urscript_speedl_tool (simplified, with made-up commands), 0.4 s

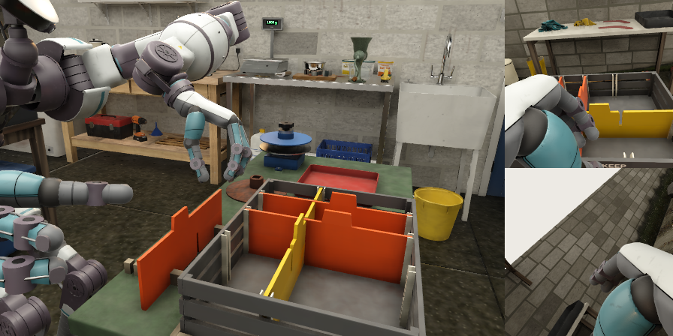R -146 159 315, 100 0 -5, -5 -13 -99, 119, tips 21 -14 152, 30 130 154, 6 130 155. L -65 257 699, 6 89 -46, -100 8 2, 29, tips 22 -34 153, 33 -82 155, 9 -83 154. Base. Camera 1232, 0 33 94, 100 -1 0

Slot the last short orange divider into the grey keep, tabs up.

right: speedl(in_tool([0.000, 0.000, 0.000, 0.00, 0.00, 0.00]), a=5)
right: rq_move(0)
right: set_thumb([0.000, 0.000, 0.000])
right: set_index([0.000, 0.000, 0.000])
right: set_middle([0.000, 0.000, 0.000])
left: speedl(in_tool([0.017, 0.135, 0.059, -0.32, -0.05, 0.55]), a=5)
left: rq_move(193)
left: set_thumb([0.000, 0.000, 0.000])
left: set_index([0.000, 0.000, 0.000])
left: set_middle([0.000, 0.000, 0.000])
set_base([0.000, 0.000, 0.000])
